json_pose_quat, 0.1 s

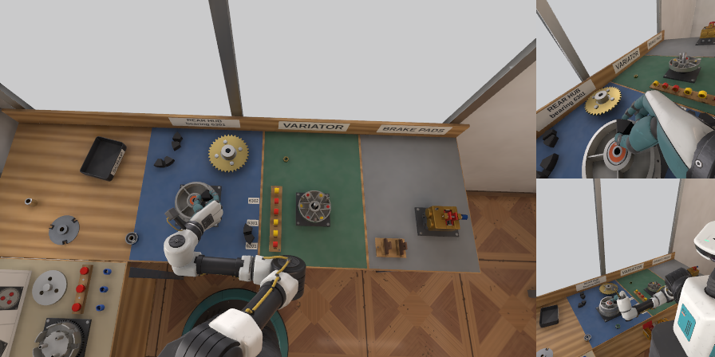R 250 -527 92, 52 -56 -64, -74 -68 0, 17, tips 14 23 125, 15 66 127, 7 45 63, -10 43 56, -22 41 51. Base. Camera -35 -345 1074, 11 -30 -95, -93 -38 1
{"arm": {"position": [0.250, -0.527, 0.092], "rotation": [0.170, 0.830, -0.365, 0.387], "gripper": 0.017, "thumb": [0.014, 0.023, 0.125], "index": [0.015, 0.066, 0.127], "middle": [0.007, 0.045, 0.063], "ring": [-0.010, 0.043, 0.056], "little": [-0.022, 0.041, 0.051]}, "base": [0.000, 0.000, 0.000]}

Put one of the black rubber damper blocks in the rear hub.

{"arm": {"position": [0.250, -0.527, 0.099], "rotation": [0.170, 0.830, -0.365, 0.386], "gripper": 0.027, "thumb": [0.015, 0.016, 0.125], "index": [0.015, 0.076, 0.126], "middle": [0.007, 0.045, 0.064], "ring": [-0.010, 0.042, 0.058], "little": [-0.022, 0.040, 0.053]}}
